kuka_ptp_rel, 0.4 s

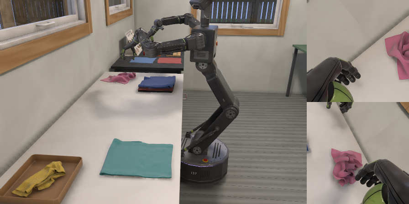R joints 117 53 -115 99 105 -47 -5, 534 -202 1074, 4 -3 -100, 70 72 1, 56, tips 15 11 125, 21 82 125, 4 82 125, -13 83 122, -28 85 109. L joints 80 30 -70 93 46 -94 65, 582 136 1041, -2 5 -100, -98 -19 1, 55, tips 15 -12 124, 21 -82 125, 4 -82 126, -13 -83 122, -28 -85 109. Torso joints 449. Base. Camera -228 2105 1534, 27 -88 -38, -96 -29 0

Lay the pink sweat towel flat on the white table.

R: PTP_REL {A1 -0.17, A2 -0.32, A3 0.11, A4 -0.74, A5 -0.23, A6 0.22, A7 0.34}
R: GRIP(55.9)
L: PTP_REL {A1 0.48, A2 -2.20, A3 -0.46, A4 -2.87, A5 -1.13, A6 -0.97, A7 1.32}
L: GRIP(55.6)
